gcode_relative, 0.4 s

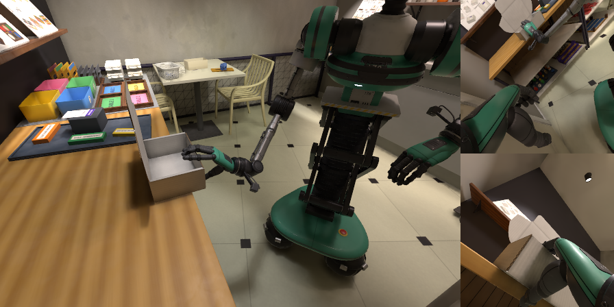R 588 -442 859, 63 -74 -24, 20 -15 97, 96, tips 15 -12 123, 21 106 124, 4 106 125, -13 107 122, -28 105 102. L 323 162 868, 1 0 -100, -57 82 0, 73, tips 15 -3 125, 21 -90 126, 4 -90 126, -13 -91 122, -27 -92 108. Base. Camera 1014 -91 1291, -74 -37 -57, -45 89 0

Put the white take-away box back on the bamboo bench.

T1 G91 G1 X-24.7 Y15.3 Z5.2
